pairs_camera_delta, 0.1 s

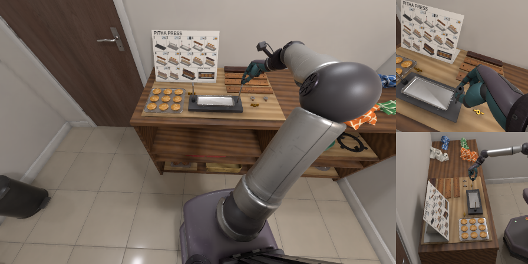R 232 -262 718, -45 53 72, 4 -79 61, 8, tips 15 31 124, 15 63 126, 7 45 63, -10 42 56, -22 42 51. Base. Camera 600, 0 -61 -80

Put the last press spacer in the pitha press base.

position x=+0 y=+4 z=+6 rotation rx=+0.0 ry=-0.1 rz=+0.0 grip=-8 thumb thumb_x=+0 thumb_y=+11 thumb_z=-3 index index_x=+2 index_y=-11 index_z=-3 middle middle_x=+0 middle_y=+0 middle_z=+0 ring ring_x=+0 ring_y=+0 ring_z=+0 little little_x=+1 little_y=+0 little_z=+0
